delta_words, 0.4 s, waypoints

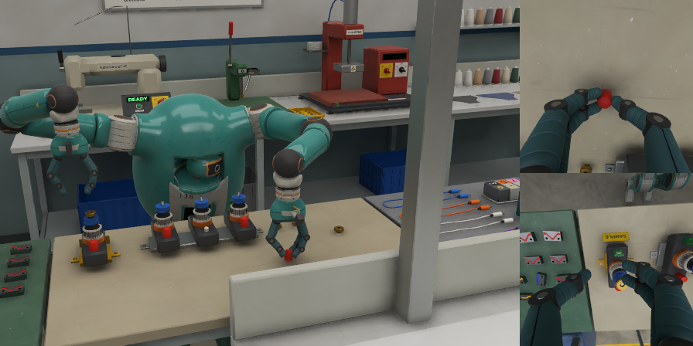R -484 508 1366, 1 100 0, 96 -1 29, 43, tips 0 -31 145, 12 30 147, -12 30 146. L 63 658 1293, 0 100 0, -96 0 -29, 12, tips 0 14 144, 12 -14 146, -12 -14 146. Base. Camera 688, 0 33 95, 100 1 0

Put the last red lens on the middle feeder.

R right 0 open 1t500500500i500500500m500500500 L left 126 up 50 away 48 close 12t500487494i500512496m500510497 B500500500
